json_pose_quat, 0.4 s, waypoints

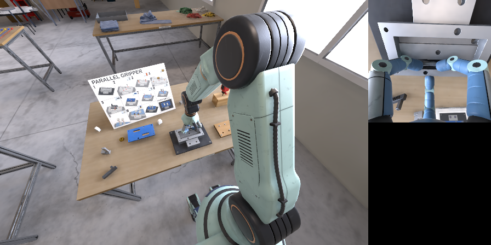R 414 25 30, 0 0 -100, 47 88 0, 24, tips 0 -21 132, 18 11 132, -16 9 131. Base. Camera 41 187 658, 55 -19 -81, -32 -95 0
{"arm": {"position": [0.414, 0.025, 0.030], "rotation": [0.001, 0.244, 0.970, 0.000], "gripper": 0.024, "thumb": [0.000, -0.021, 0.132], "index": [0.018, 0.011, 0.132], "middle": [-0.016, 0.009, 0.131]}, "base": [0.000, 0.000, 0.000]}

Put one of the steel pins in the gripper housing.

{"arm": {"position": [0.414, 0.025, 0.033], "gripper": 0.010, "thumb": [0.000, -0.018, 0.130], "index": [0.016, 0.007, 0.130], "middle": [-0.016, 0.009, 0.130]}}
